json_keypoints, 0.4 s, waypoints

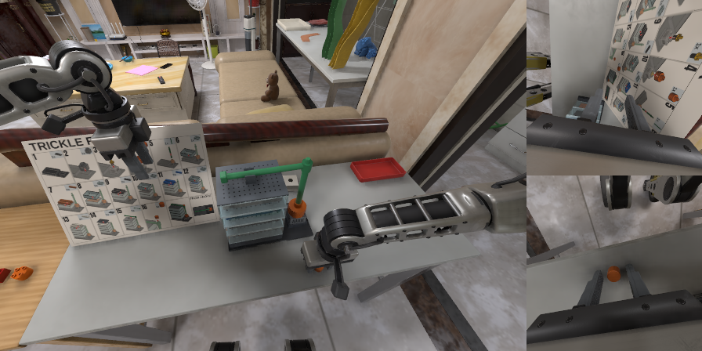R 286 -153 774, 0 0 -100, -14 99 0, 42. L 441 261 999, 0 0 -100, 99 16 0, 40. Base. Camera 119 -2 1313, 67 -2 -74, -3 -100 0
{"right": {"points": [285.5, -153.4, 893.9, 289.8, -184.0, 773.9, 281.4, -122.9, 773.9]}, "left": {"points": [440.9, 260.4, 1119.1, 470.2, 265.4, 999.1, 411.3, 255.8, 999.1]}, "base": [0.0, 0.0, 0.000]}

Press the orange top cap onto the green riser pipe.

{"right": {"points": [285.5, -154.4, 894.3, 286.9, -164.4, 774.4, 284.2, -144.6, 774.3]}}
